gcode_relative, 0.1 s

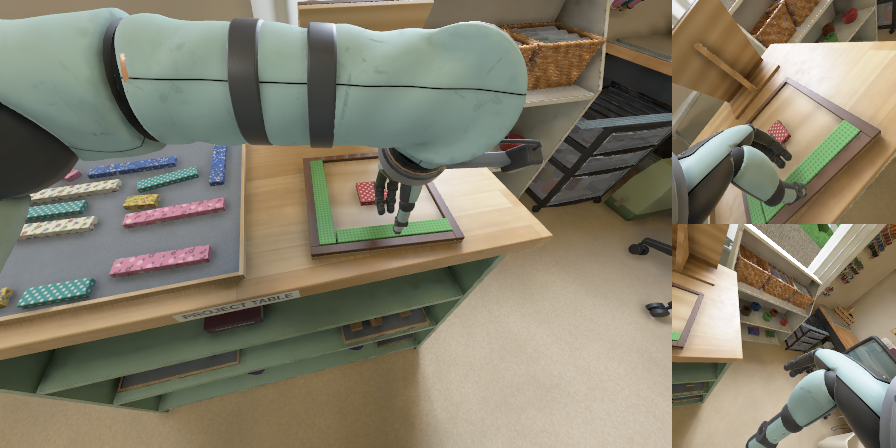R 405 -335 984, -1 10 -99, 82 -56 -7, 81, tips 13 -10 103, 18 89 104, 3 90 105. L 562 -82 828, -19 -2 -98, -97 -15 19, 31, tips 13 -17 105, 18 -61 106, 3 -61 106. Base. Camera 324 -3 1094, 64 0 -77, 0 -100 0

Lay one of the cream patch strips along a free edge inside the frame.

T2 G91 G1 X2.7 Y19.1 Z4.0 A0.0 B-0.6 C0.5 S30.9
